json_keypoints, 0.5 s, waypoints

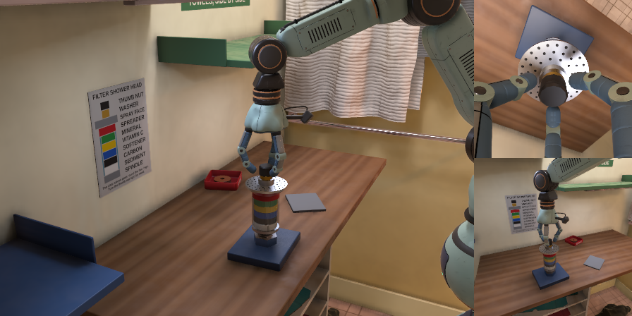R 431 261 215, 0 0 -100, 1 100 0, 41, tips 0 -28 146, 25 14 146, -25 15 146. Base. Camera 8 1182 599, 45 -83 -34, -88 -47 -1
{"arm": {"points": [430.5, 261.3, 335.3, 430.4, 230.8, 215.3, 430.8, 292.0, 215.3], "thumb": [0.0, -28.4, 146.2], "index": [24.7, 14.0, 146.3], "middle": [-25.1, 14.8, 146.4]}, "base": [0.0, 0.0, 0.000]}

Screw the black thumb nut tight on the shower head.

{"arm": {"points": [430.8, 261.2, 335.3, 455.7, 243.4, 215.2, 405.5, 279.4, 215.4], "thumb": [0.0, -28.5, 146.2], "index": [25.4, 14.7, 146.4], "middle": [-24.6, 15.4, 146.3]}, "base": [0.1, 0.0, 0.000]}
